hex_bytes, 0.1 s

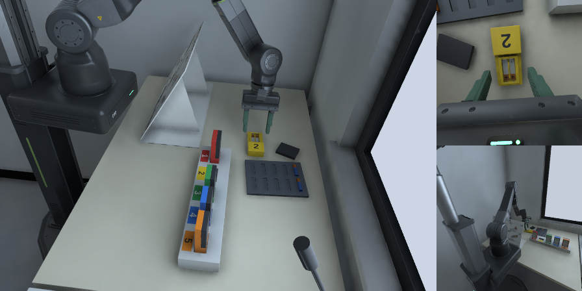R 156 624 842, -1 98 -20, -100 0 6, 61. Base. Camera 675, 3 64 77, 100 -5 0

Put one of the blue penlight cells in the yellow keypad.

8307DB7B77FD7E57FFCE3800800800
